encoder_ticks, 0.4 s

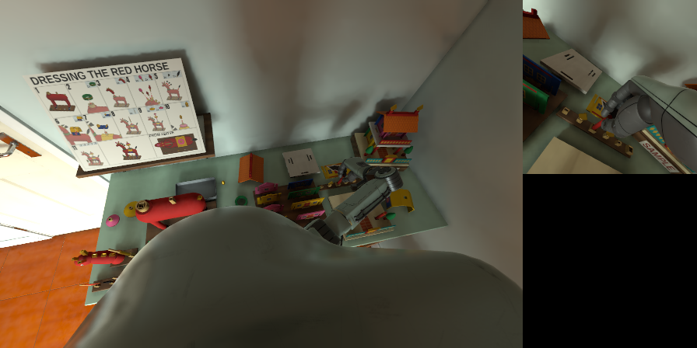R joints 72 28 67 37 -78 -67, 391 -538 90, 7 -1 -100, 99 -14 7, 3, tips 20 44 149, 31 66 150, 8 67 150, -13 49 80. Torso joints 675. Base. Head -19 60. Camera 93 -22 910, 47 -16 -87, -33 -95 0
2871,2363,2812,2472,1166,1286,3,20,44,149,31,66,150,8,67,150,-13,49,80,675,0,0,2048,1831,2735

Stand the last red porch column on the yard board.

2872,2362,2827,2470,1154,1294,0,21,55,145,30,62,148,8,63,147,-13,49,76,675,0,0,2048,1831,2735
